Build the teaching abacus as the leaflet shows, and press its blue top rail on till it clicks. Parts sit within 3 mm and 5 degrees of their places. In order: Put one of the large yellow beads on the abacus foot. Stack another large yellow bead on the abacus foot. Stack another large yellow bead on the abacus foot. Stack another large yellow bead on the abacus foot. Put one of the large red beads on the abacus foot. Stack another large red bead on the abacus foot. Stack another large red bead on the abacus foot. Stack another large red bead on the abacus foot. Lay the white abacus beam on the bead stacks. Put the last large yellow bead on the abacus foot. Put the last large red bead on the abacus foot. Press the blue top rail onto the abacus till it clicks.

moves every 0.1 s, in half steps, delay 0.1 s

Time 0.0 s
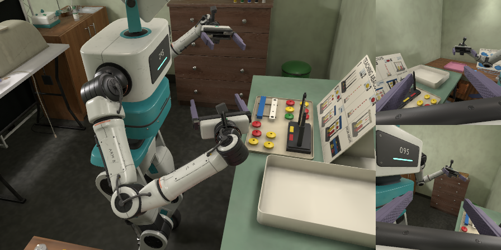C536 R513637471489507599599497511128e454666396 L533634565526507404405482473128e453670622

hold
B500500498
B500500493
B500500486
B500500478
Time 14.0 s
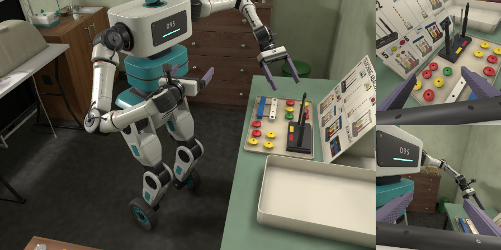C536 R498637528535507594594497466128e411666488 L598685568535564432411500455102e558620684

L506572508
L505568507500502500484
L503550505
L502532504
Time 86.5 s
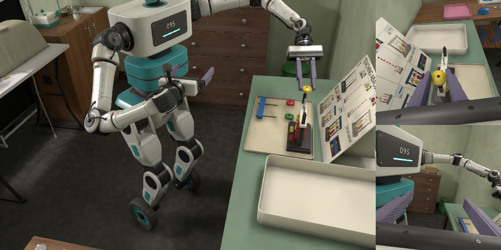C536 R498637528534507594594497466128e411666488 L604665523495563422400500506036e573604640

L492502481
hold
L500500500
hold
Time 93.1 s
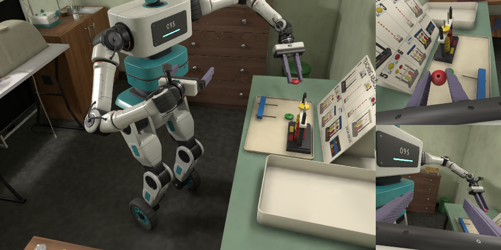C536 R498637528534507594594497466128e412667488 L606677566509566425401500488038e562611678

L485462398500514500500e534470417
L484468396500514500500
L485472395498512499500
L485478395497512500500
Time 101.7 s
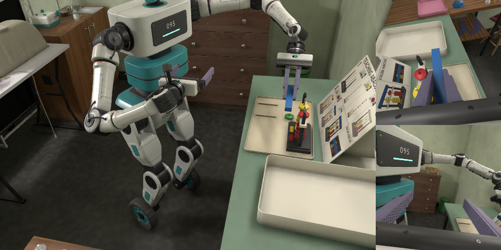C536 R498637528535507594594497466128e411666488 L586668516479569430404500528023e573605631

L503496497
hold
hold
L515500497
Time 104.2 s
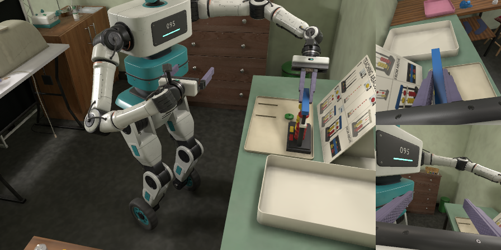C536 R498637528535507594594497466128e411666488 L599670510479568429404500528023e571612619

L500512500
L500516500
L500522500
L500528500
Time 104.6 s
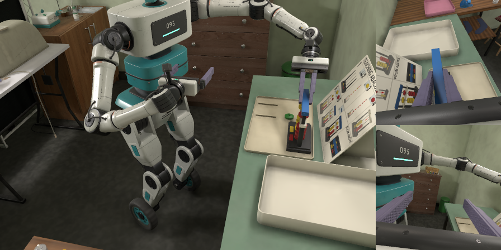C536 R498637528535507594594497466128e411666488 L599671510480568429404500528023e571612619

L500534500
hold
hold
L499526502
L499520502
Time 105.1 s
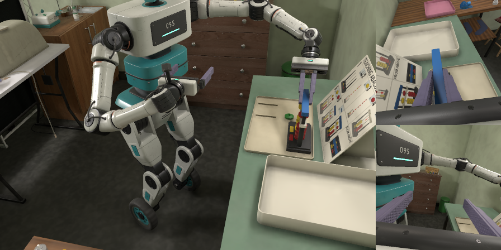C536 R497637528535507594594497466128e411666488 L599671510479567428404500528023e571613619

L499510502
L500502500
L500494500
L500488500
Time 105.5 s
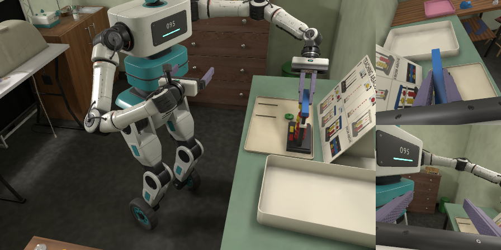C536 R498637528535507594594497466128e411666488 L599671510479567429404500528023e571613620

hold
L500488500503502500500
hold
hold
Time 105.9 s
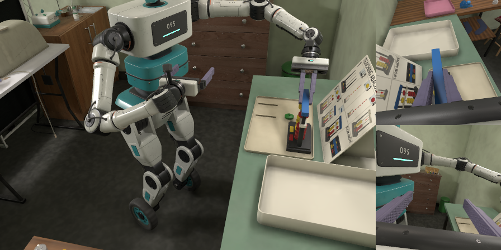C536 R498637528534507594594497466128e411666488 L599671510479568429404500528023e571613619

L499492502
L499496502500500500521
hold
hold
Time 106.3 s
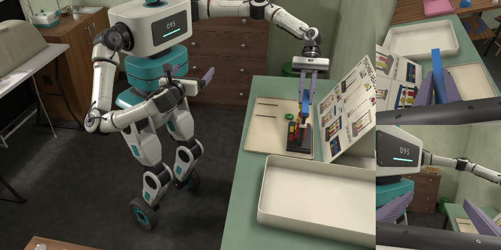C536 R498637528535507594594497466128e411666488 L599671510479568430404500528025e571613619

hold
hold
L502498510e499486507
L505480522e503478518
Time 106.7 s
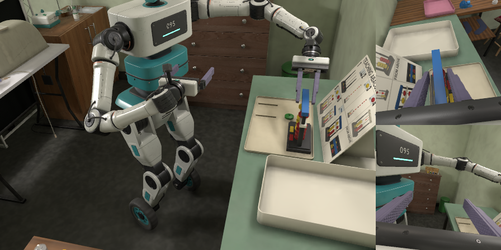C536 R498637528535507594594497466128e411666488 L599670510479568430404499528044e571612619

L510456539
L508440553500500500516
L492434563
L470438568500502500538
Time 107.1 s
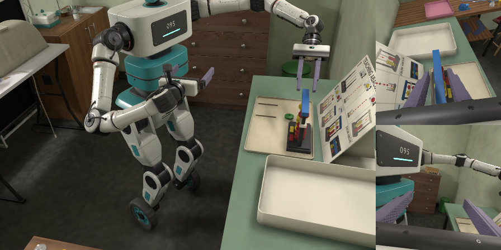C536 R498637528535507594594497466128e411666488 L601659520480568429404500528044e572606627

L453448565
L448458558502500501540
L456472544502500501531
L470482527
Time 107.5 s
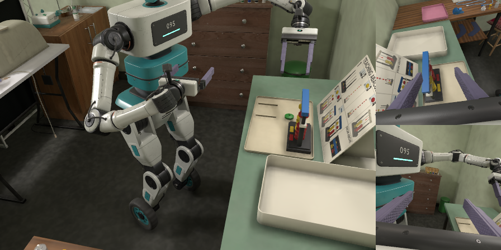C536 R498637528534507594594497466128e411666488 L591649533480568429404500527090e571599646

L486494511
hold
hold
hold
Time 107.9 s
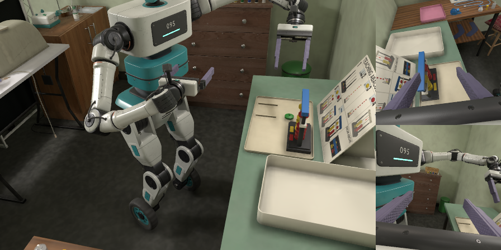C536 R498637528535507594594497466128e411666488 L588647536480568430404500528090e570597651

L500500500
hold
hold
hold
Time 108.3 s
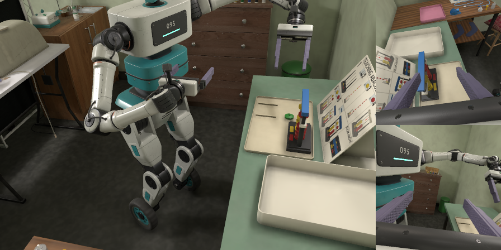C536 R498637528535507594594497466128e411666488 L588647536479568430404500528090e570597651

hold
hold
hold
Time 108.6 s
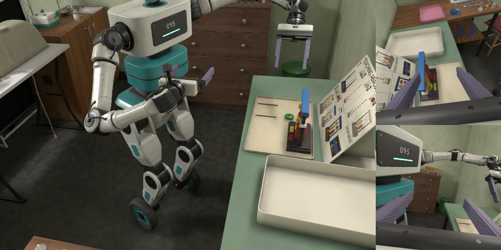C536 R498637528535507594594497466128e411666488 L588647536479568430404500528090e570597651

hold
hold
hold
hold
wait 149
done
